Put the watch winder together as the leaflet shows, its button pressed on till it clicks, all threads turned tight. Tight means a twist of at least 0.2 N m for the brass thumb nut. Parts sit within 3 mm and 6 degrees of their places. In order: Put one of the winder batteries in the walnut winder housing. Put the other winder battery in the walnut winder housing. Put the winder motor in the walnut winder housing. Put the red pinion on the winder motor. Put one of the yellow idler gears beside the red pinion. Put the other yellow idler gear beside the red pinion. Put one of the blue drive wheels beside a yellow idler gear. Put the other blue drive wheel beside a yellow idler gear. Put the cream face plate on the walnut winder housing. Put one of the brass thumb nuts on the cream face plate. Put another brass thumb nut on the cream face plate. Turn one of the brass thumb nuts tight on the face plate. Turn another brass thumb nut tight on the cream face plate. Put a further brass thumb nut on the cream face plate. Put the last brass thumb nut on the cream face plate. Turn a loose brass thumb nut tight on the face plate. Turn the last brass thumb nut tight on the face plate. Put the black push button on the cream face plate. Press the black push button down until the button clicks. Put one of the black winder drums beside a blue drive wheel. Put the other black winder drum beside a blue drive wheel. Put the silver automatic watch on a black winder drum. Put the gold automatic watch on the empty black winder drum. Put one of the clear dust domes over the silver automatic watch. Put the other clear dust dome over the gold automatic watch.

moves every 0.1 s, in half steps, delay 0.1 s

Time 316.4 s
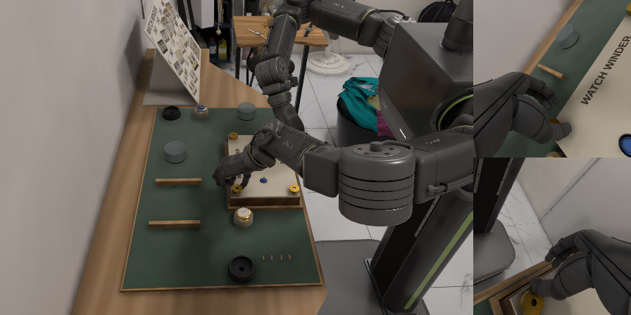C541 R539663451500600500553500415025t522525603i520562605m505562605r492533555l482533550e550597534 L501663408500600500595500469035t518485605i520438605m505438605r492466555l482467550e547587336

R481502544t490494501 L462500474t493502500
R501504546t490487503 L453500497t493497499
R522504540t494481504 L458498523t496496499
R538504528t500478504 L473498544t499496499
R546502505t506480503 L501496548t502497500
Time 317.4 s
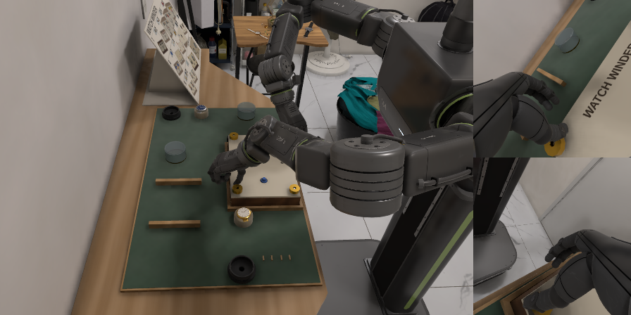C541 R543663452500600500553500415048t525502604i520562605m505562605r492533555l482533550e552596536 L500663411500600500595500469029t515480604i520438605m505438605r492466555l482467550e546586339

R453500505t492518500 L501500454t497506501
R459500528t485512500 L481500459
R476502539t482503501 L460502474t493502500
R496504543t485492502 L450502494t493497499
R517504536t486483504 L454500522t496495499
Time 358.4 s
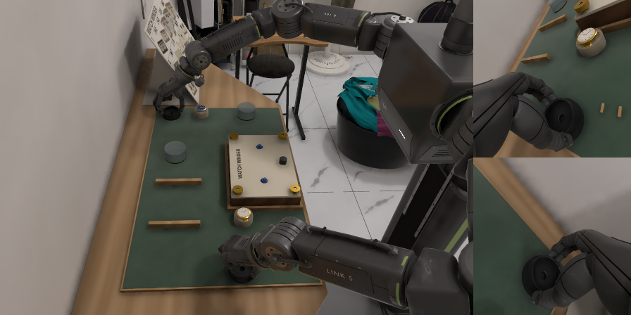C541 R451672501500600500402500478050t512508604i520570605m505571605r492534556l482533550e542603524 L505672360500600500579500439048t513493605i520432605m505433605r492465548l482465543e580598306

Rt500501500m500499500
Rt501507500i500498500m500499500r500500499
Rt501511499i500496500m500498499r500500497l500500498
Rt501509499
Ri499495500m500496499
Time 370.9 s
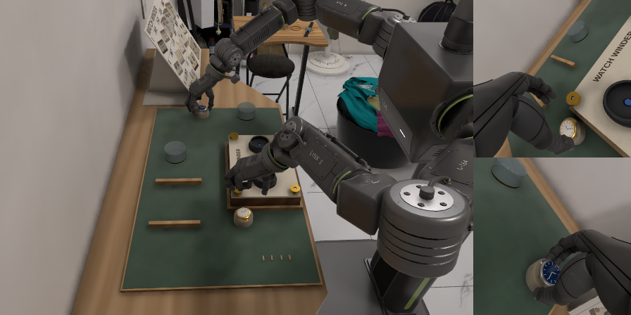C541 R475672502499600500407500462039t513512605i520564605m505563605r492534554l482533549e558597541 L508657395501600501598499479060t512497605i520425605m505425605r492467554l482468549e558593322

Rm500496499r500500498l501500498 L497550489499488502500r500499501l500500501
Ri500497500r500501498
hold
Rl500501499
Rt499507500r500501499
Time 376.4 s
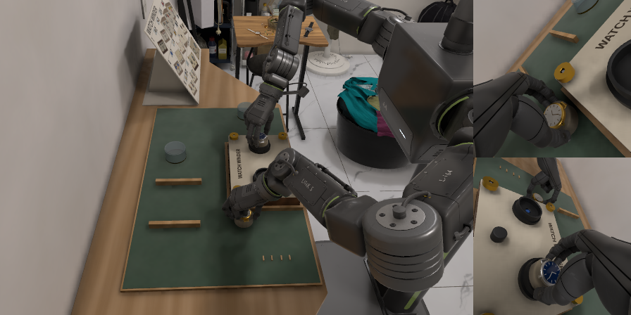C541 R519658449500600500439500421039t513512605i520563605m505563605r492536548l482535544e553591537 L507672394500600500599500486039t513488605i520437605m505437605r492467550l482467545e556600323

Lm500504499r499499499l500499499
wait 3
Rt500504500i500498500m500498500 L501478502500502500500r500499499l500499499
R502498501t499500500i500499500m500499500 L503456503500506500500
Rt500499500i500501500m500501500 L507422510500514500500
R502494501t500499500i500502500m500502500 L513400520500522500500e513440491
R502482499t500498500i500503500m500503500 L528396546500530500500
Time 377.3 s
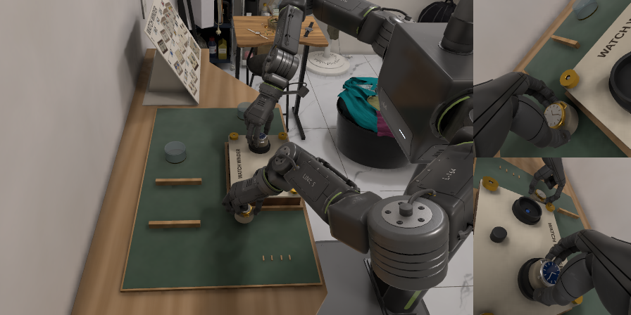C541 R519658449500600500439500421041t512511605i520564605m505564605r492536548l482535544e553590537 L508664394500600500598500481039t513488605i520437605m505437605r492465548l482465544e557595322

R503466505500498500500t500497500i500503500m500503500 L544410571500532500500
R499450525502490501500t500492500i500509500m500509500r500499502l500500501 L556444593500532500500
R496442551502480501500t500488500i500514500m500514500r500499504l500498504 L559476600500532500500
R491452581500472500500i500513500m500513500e569482551 L552506588500526500500e456498552
R488466605498466499500r500500503l500500502 L538520563500520500500
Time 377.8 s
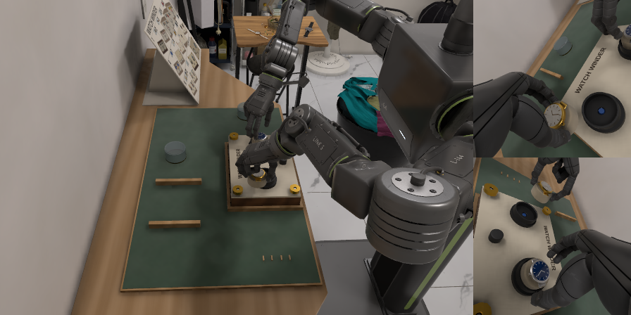C541 R519650454500600501444501417063t512501605i520577606m505576606r492535551l482534546e561586542 L517650410500600500592500460039t513488605i520437605m505437605r492465548l482465544e552588329

R487482619498462499500l500500501 L523520536500512500500
R485490625500460500500r500500502l500500501
R486498627500458500500r500499502l501499502
R486504627500458500500r500499502l501499502
R487518625500460500500
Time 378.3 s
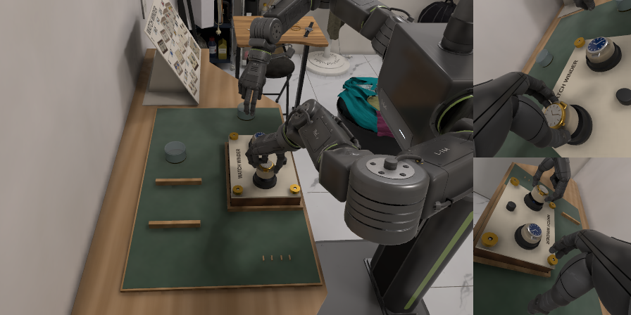C541 R516647480500600500469500405072t512497605i520581606m505581606r492534554l482533549e576593552 L521653417500600500588500453039t513488605i520437605m505437605r492465548l482465544e549589333

R487534619502460501500 L502498499
R490558601502462501500e498512499
R492574577502464501500
R496576549502470499500
R499566525502478501500
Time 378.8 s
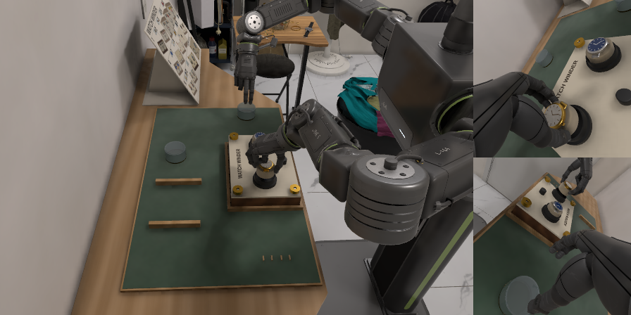C541 R513657501499600499496499400072t512497605i520581606m505581606r492534555l482532550e577596553 L521653417500600500588500453039t513488605i520437605m505437605r492465548l482465544e549589333

R502542509502486501500
hold
hold
hold
hold
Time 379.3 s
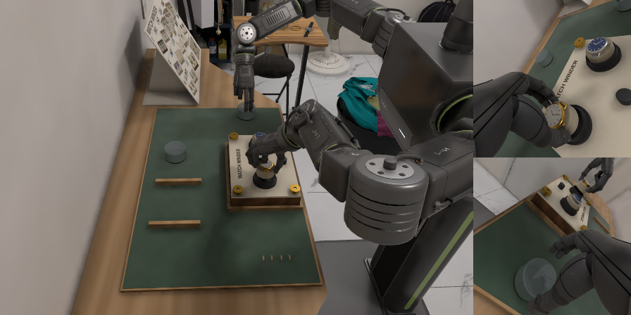C541 R513664503499600500504500400072t512497605i520581606m505581606r492534555l482532550e575597552 L521653417500600500588500453039t513488605i520437605m505437605r492465548l482465544e549589333

hold
hold
R501498496
hold
hold
L501500496
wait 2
L502498499
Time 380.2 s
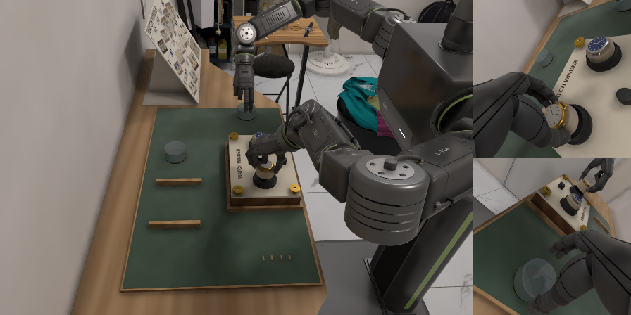C541 R513664503499600500504500400072t512497605i520581606m505581606r492534555l482532550e575597552 L521653416500600500588500453039t513488605i520437605m505437605r492465548l482465544e549589332

R502500499
R502504499 L504500501
R502508501
R502512501 L504502499
R502514499 L502502499
R502514499 L502504499
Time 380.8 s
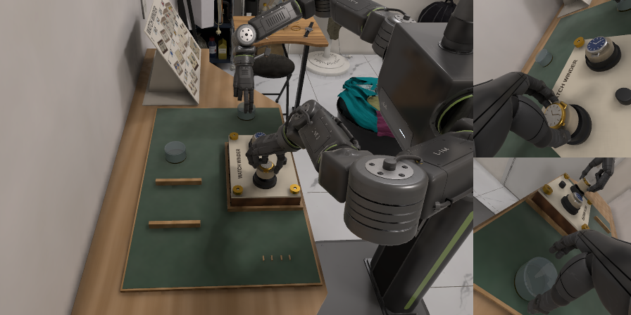C541 R513666503500600500504500400072t512497605i520581606m505581606r492534555l482532550e574598552 L521654417500600500588500453039t513488605i520437605m505437605r492465548l482465544e549589333

R502512499
R501512498 L502504499
R501512498 L502504499
R502512499 L502506499
R502508499 L502508499
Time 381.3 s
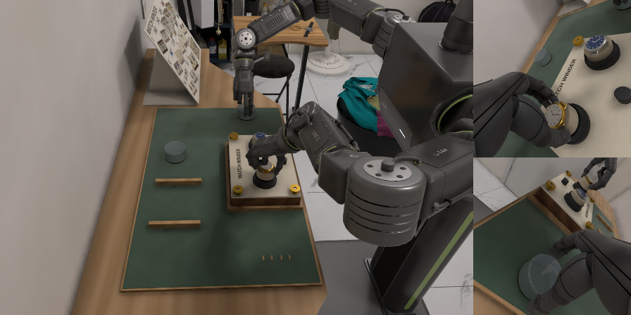C541 R512669503499600500504500400072t512497605i520581606m505581606r492534555l482532550e573599551 L521655417500600500588500453039t513488605i520437605m505437605r492465548l482465544e549590333

L502510499
L502510499
L502510499
L502510499
L503508497
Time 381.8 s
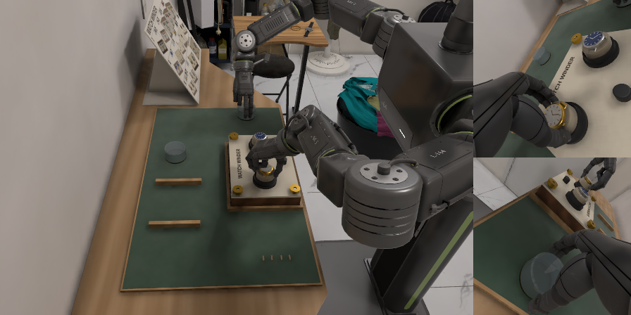C541 R512670503500600500504500400072t512497605i520581606m505581606r492534555l482532550e573599551 L521657417500600500588500453039t513488605i520437605m505437605r492465548l482465544e548592333

L503506497
hold
hold
Rt500501500i500499500m500498500 L502500499t499493499i500503500m500503499
Rt500504500i500496500m500496500 L501498498t500497500i500501500m500501500
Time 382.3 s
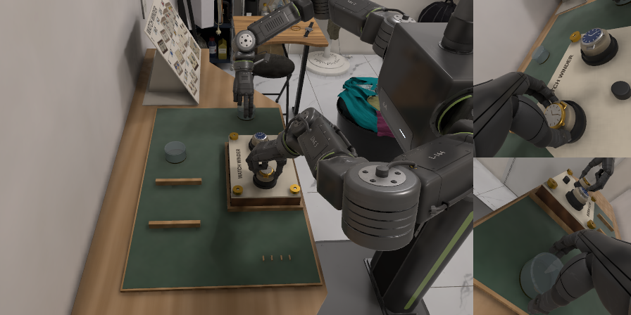C541 R512670503499600500504500400071t512497605i520581606m505581606r492534555l482532550e573599551 L521658417500600500588500453039t512488605i520437605m505437605r492465548l482465544e548592333

Rm500496500 Lt500501500i500499500m500499500
Rt500504500i500496500m500496500 L501494498i500499500m500499500
Rt500503500i500496500m500495500 L502480499t500502500i500498500m500498500
Rt500504500i500496500m500495500 L502458499t500502500i500498500m500498500
Ri500496500m500495500 L503426497500496500500t500505500i500494500m500494500r500500501l500500501e511450497
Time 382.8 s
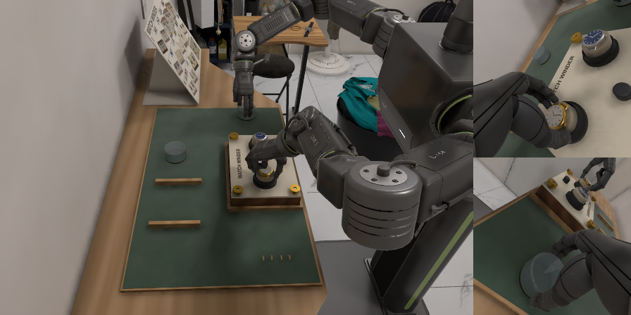C541 R512670503500600500504500400059t512503605i520575606m505574606r492534555l482532550e573599551 L521655417500600500588500453043t512490605i520435605m505435605r492465548l482465544e549591332

Rt500504500i500496500m500495500 L500400492500492500500t500510500i500489500m500488500r500500503l500500502e519436493
Rt500499500i500496500m500500499 L496382478500490500500t500514500i500485500m500484500l500500503e532430482
Ri500501500 L491380460500488500500t501516499i500485500m500482500l501502504e545436467
Rt500505500i499500500m500498500 L481400428500486500500i500489500m500487500r500500502e561458447
Rt501509500i499498500m500495500r500500498l500500498 L474428401500486500500i500493499l500501502e571484433
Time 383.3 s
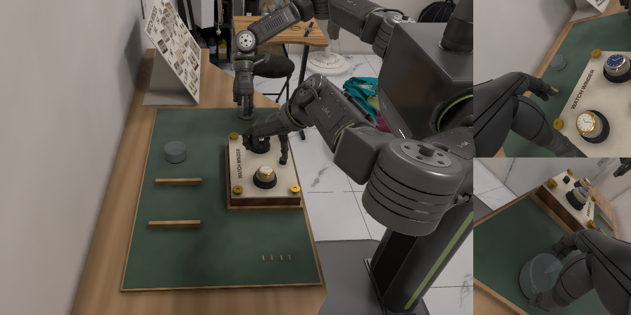C541 R512670503499600500504500400057t512503605i520573606m505573605r492534555l482532550e573599551 L519633411500600500592500460081t513509604i520414605m505413606r492465552l482467548e556578327

L469464385501486498500i500496499r500500502l500500502e575506428
Rt500507500i500496500r500500497l501500498 L467490382501488498500t500501500
Rm500495499l501500498 L474510403500490500500r500500502
Rr500500498 L483520430500492500500m500499500
Rr500500498l500500498 L491518460
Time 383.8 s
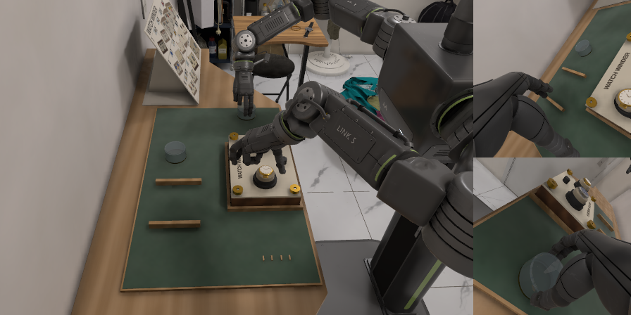C541 R512670503499600500504500400055t513505605i520572606m505571605r492534552l483532547e573599551 L513631390500600501595500468081t513511603i520411604m505411606r492465554l482467550e570581314

L497512482r500501501
Rr500500498
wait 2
Rr499501499l500501499
hold
R502488499500502500500
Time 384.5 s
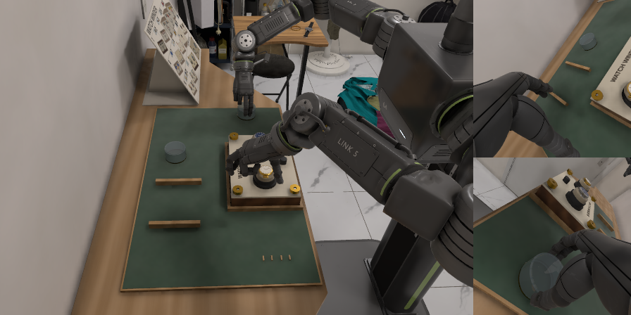C541 R512670503499600500504500400055t513505605i520572606m505571605r492534549l482533545e573599551 L512632388500600500595500469081t513511603i520411604m506410606r492466555l482467550e571583313

R502472499500504500500
R503446497500510500500
R505420491500520500500t499508500r500501499l500501499
R505400474500528500500e530474511
R508394452500534500500
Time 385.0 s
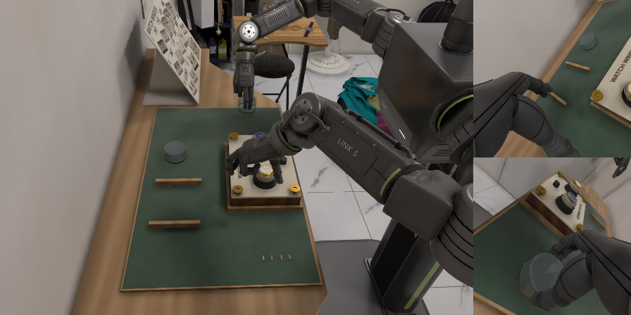C541 R513658502499600500494500400054t512505605i520572606m505571605r491535548l482534544e578597553 L512632388500600500595500469081t513511603i520411604m506410606r492466555l482467550e571583313

R511404426500536500500
R514426402500536500500
R517450384498536499500
R520474375498538499500
R519488368498538499500e444462469
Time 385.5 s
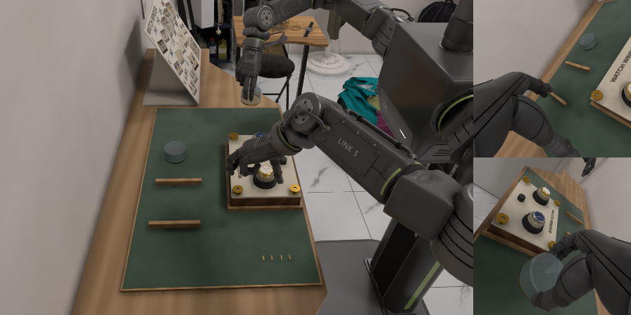C541 R515644482500600501468501405054t512505605i520572606m505571605r491535548l482534544e576592552 L512632388500600500595500469081t513511603i520411604m506410606r492466555l482467550e571583313

R520496366498538499500
R519502368498536501500
R520508375498534501500
R518514393498530501500
R516520417498524501500
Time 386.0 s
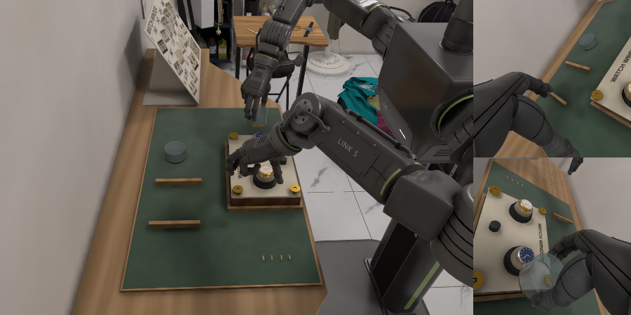C541 R518644456500600501445501417054t512505605i520572606m505571605r491535548l482534544e561583541 L512632387500600500595500469081t513511603i520411604m506410606r492466555l482467550e571583313

R509520446498516501500t501507500
R506514473498510501500 L502498501
hold
R502500499498502499500
hold
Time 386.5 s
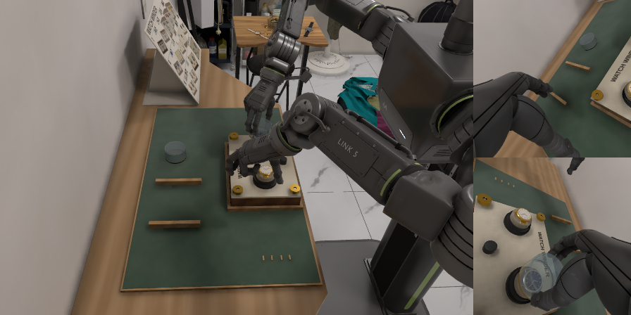C541 R519647449499600500439500421055t512505605i520572606m505571605r491535548l482534544e555583537 L512632387500600500595500469081t513511603i520411604m506410606r492466555l482467550e571583313

hold
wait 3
R502500501
R503500503
hold
hold
